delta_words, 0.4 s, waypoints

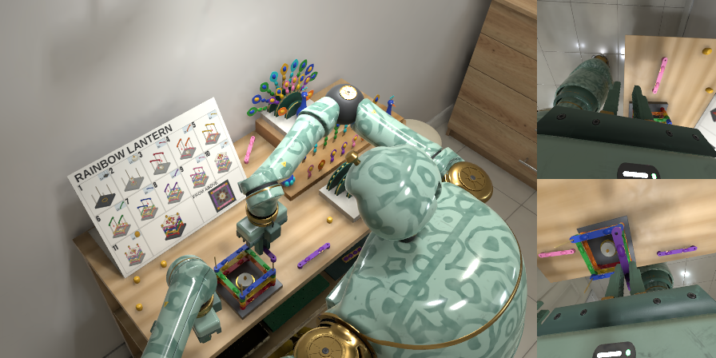R -13 1026 677, 0 100 0, 74 1 67, 11. L -137 1036 474, 0 100 0, -50 0 86, 22. Base. Camera 1166, 0 76 65, 100 0 0

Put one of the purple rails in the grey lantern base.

R left 1 down 22 close 11 L tipaway 0 B500500500
